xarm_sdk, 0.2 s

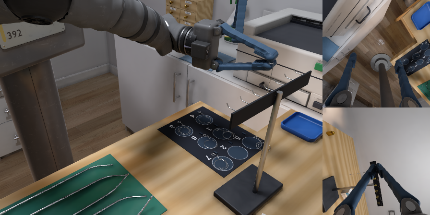R 638 168 249, 100 1 0, 0 0 100, 0. L 444 465 190, 0 0 -100, 44 -90 0, 124. Camera 786 -373 477, -51 67 -54, 80 60 -1
right.set_servo_cartesian([637.8, 168.0, 249.4, 89.9, -0.1, 90.7])
right.set_gripper_position(2)
left.set_servo_cartesian([444.5, 465.3, 189.6, -179.9, -0.1, 25.8])
left.set_gripper_position(850)

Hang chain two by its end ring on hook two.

right.set_servo_cartesian([653.0, 154.4, 251.5, 89.9, 0.0, 90.7])
right.set_gripper_position(3)
left.set_servo_cartesian([444.7, 465.3, 189.6, -179.9, -0.2, 25.8])
